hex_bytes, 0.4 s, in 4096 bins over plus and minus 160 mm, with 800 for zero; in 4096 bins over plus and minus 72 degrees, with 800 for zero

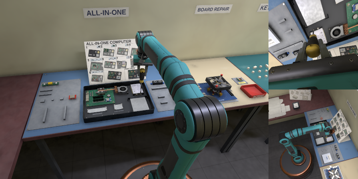R 67 606 853, 0 100 0, -100 0 -3, 31. Camera 786, 2 65 76, 100 -3 0

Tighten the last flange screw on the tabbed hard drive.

7DF8278007FF800D2BCE3
